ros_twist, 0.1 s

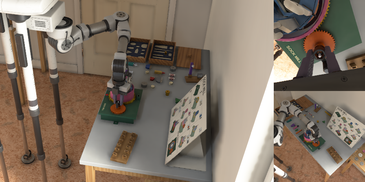R 569 -104 102, 1 -1 -100, 97 -25 1, 25. Base. Camera 841 -1561 1272, -10 80 -59, 99 16 5

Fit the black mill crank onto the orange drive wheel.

twist: {linear: {x: -0.002, y: 0.001, z: -0.029}, angular: {x: 0.00, y: 0.00, z: 0.00}}
gripper: {position: 0.000}
cmd_vel: {linear: {x: 0.000, y: 0.000}, angular: {z: 0.00}}
